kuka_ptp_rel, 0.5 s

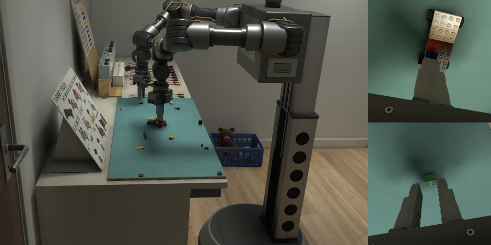R joints 95 31 -127 84 -56 8 -13, 568 -316 51, 0 0 -100, -39 -92 0, 22. L joints 92 -4 -116 84 -64 5 -46, 494 0 58, -1 0 -100, -70 -71 0, 0. Torso joints 761. Base. Camera 610 1609 668, -13 -92 -36, -99 12 4

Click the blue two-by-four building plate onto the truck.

R: PTP_REL {A1 -0.24, A2 -0.40, A3 -0.09, A4 -0.98, A5 0.04, A6 0.52, A7 -0.40}
L: PTP_REL {A1 -2.03, A2 -0.62, A3 -1.22, A4 -2.55, A5 1.12, A6 -0.57, A7 -1.58}
